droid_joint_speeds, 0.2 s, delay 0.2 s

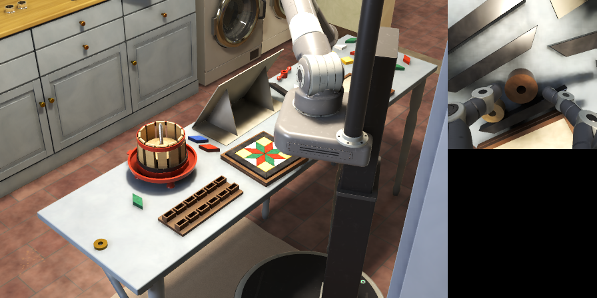R joints 62 65 -32 91 39 45 -72, 108 -589 831, 1 -2 -100, 49 -87 2, 61, tips 0 -43 175, 30 125 157, 0 41 178, -30 124 158. Torso joints 874. Base. Camera -70 1643 2147, 20 -79 -58, -97 -25 1

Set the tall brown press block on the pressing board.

[0.00, 0.01, 0.01, 0.00, 0.01, -0.01, 0.00, 0.60, 0.000, 0.000, 0.000, 0.000, 0.000, 0.000, 0.000, 0.000, 0.000, 0.000, 0.000, 0.000, 0.000, 0.000, 0.000, 0.00]
